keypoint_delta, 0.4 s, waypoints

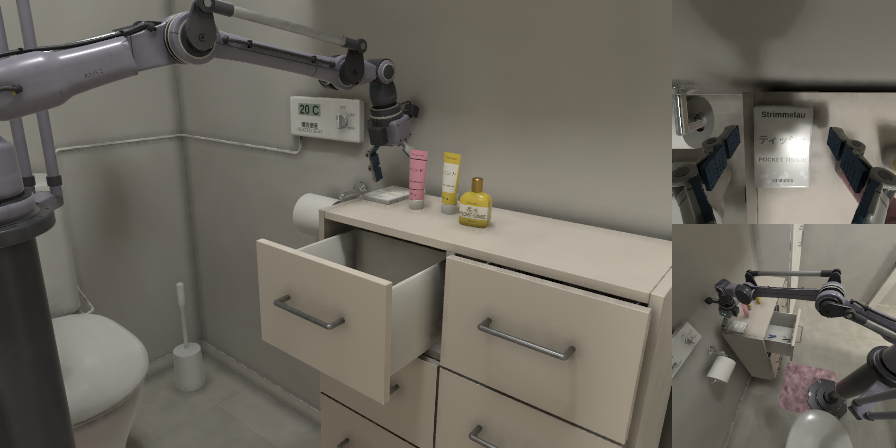R 131 249 1091, 20 96 17, 72 -2 -69, 99. Camera 475, 0 30 95, 100 1 0

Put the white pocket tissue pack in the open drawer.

R503516502
